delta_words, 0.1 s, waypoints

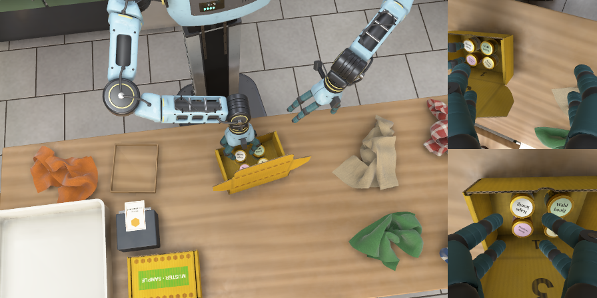R 30 1299 451, 5 98 -17, 95 0 30, 42, tips 18 -29 131, 19 29 131, -19 29 131, -19 -29 131. L 241 1186 534, -25 96 -10, 91 27 32, 112, tips 19 66 131, 19 -66 131, -19 -66 132, -19 66 131. Base. Camera 1411, -2 94 33, 100 2 0

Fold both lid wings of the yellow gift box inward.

R left 2 up 3 near 1 ccw 1 close 1t500500501i500499500m500499500r500502500 L left 1 up 1 near 1 cw 1t500499500i500500500m500502500r500500500 B500500500
